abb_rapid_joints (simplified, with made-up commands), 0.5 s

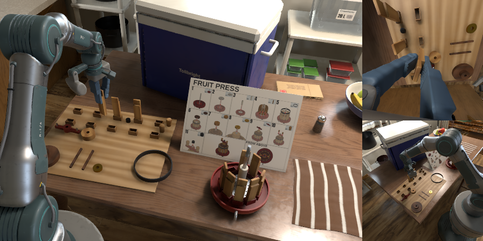R joints 0 36 88 0 55 -59, 639 7 941, 1 1 -100, -86 52 0, 13. Torso joints 143. Base. Camera -299 -365 1706, 74 4 -67, 7 -100 2
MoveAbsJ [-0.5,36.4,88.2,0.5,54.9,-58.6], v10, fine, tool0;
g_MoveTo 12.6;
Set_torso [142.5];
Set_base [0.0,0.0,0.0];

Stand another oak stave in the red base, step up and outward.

MoveAbsJ [13.0,34.1,92.3,0.4,53.2,-49.6], v300, fine, tool0;
g_MoveTo 0.0;
Set_base [-0.1,-0.1,0.0];
